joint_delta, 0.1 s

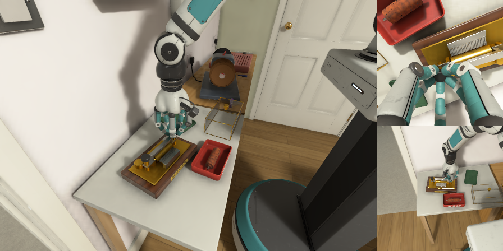R joints -18 48 93 0 39 19, 608 178 93, 0 -1 -100, 100 -1 0, 18, tips 0 -18 147, 17 -5 145, 10 13 146, -9 13 147, -16 -5 147. Torso joints 720. Camera 446 606 443, 20 -78 -59, -96 -27 2

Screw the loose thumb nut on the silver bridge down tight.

R500501498500502585485t500516491i485504491m488484488r511482487l519506488
